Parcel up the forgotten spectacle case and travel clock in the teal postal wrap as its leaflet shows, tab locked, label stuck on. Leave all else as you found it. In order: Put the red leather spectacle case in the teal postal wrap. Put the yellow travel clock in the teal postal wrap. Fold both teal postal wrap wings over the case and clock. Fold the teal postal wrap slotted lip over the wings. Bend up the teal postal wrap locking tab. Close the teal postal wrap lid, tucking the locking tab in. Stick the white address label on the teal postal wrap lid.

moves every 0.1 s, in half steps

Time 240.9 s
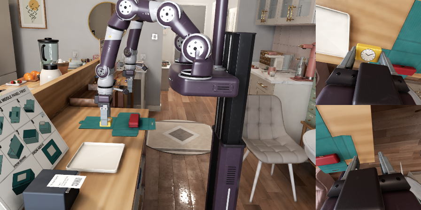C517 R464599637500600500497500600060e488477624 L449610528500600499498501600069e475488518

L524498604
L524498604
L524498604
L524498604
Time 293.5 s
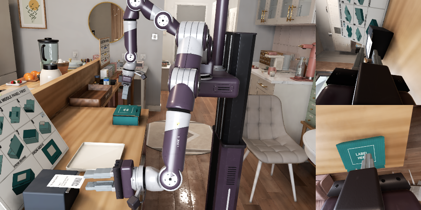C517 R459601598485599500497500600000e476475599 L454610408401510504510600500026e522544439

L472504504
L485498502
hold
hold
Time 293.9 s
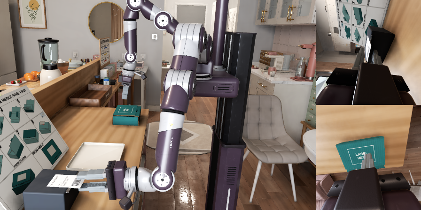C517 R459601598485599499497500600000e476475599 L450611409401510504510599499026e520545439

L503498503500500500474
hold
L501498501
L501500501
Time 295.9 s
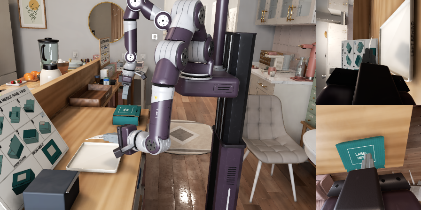C517 R460602598485599500497500600000e476475599 L458603473422519560513598486000e512525452

L509496617499536499500
L511496618498536496500
L511496618497534497500
L509494617499534499500
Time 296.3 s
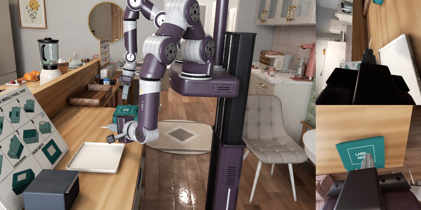C517 R460601599485599500497500600000e476475599 L459602498440521577511598481000e503522461

L511496618499536499500
L512496614497534497500
L512496614497534497500
L510494613497534497500
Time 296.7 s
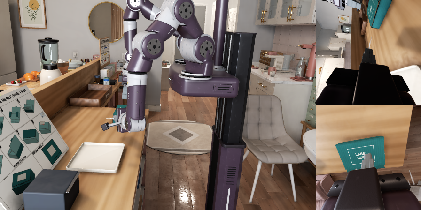C517 R460602599485599500497500600000e476475599 L461602523462524589507597477000e493520475

L512496611497534497500
L513496613498532496500
L512496611500532497500
L510496610499532499500
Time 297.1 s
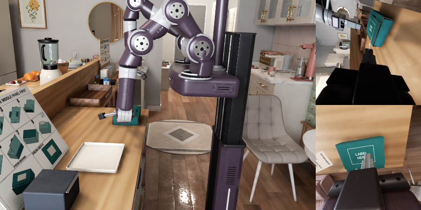C517 R460602599485599499497500600000e476475599 L463601547485526595504596474000e486519493

L510500610499528499500
L509506609499520499500
L506510606
L506514600500502500500
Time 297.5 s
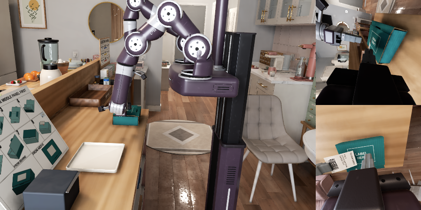C517 R459602599485599499497500600000e476475599 L464603571500528596501596472000e484521510

L505514580
L504510555
L501502528
L503500508
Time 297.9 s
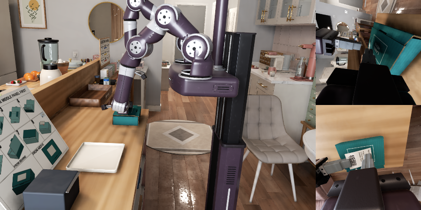C517 R460602599485599499498500600000e476475599 L464605584500528596501596472000e486524519

hold
hold
hold
hold
L501498496
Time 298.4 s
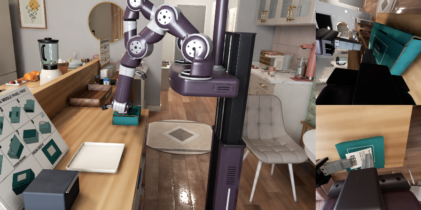C517 R460602599485599499498500600000e476475599 L464605584500528596501596472000e486524519

hold
hold
L501500499
hold
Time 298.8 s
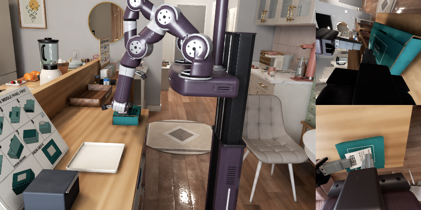C517 R460602599485599499497500600000e476475599 L464606583500528596501596472000e486524519

hold
R514514497501504496500 L501510499
R524530495502506489500 L500524497501500501500
R517536496501504482500 L500530497
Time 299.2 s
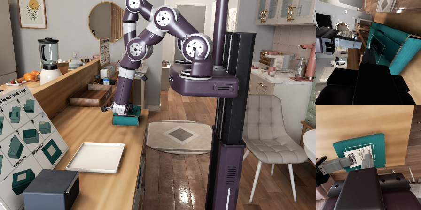C517 R462605598489599500500500600000e474478598 L464608583500527596500596473000e485527519

R507536498499502480500 L500528497
R503534500499500486500 L501520499
R503530500501500493500 L503508500
R503528500 L504502498
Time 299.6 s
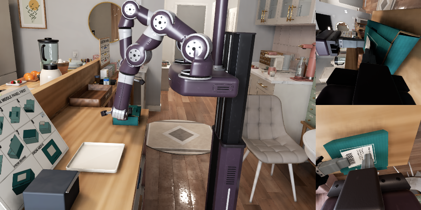C517 R462613599500600500501500600000e470486598 L463613583500527596500596473000e485532519

R504526498 L504500498
R501516499
hold
hold
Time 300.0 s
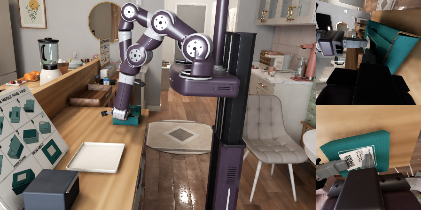C517 R463615599500600501501499600000e468488598 L464613583500527596500596473000e485532519

L501496499500502500514
L501494499500502500512
hold
L501500493
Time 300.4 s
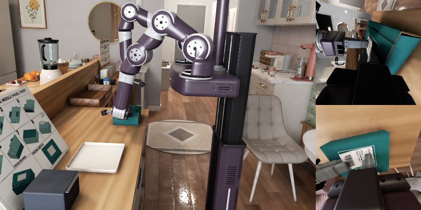C517 R463615599499600501501499600000e468488598 L464612583500527596500596473012e485532519

L502496477
R501510499 L504492457
R501498499 L506480443
R501486496 L507470436
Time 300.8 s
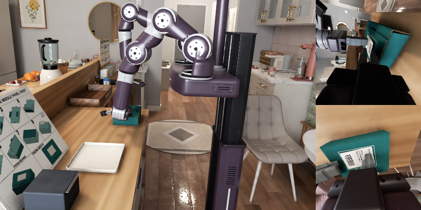C517 R463615599500600501501499600000e469488598 L464610575500527596500596473012e484529514

R502480480 L513462427
R504484469 L519458420
R504496466 L521456416
R503508473 L518456421500502500533
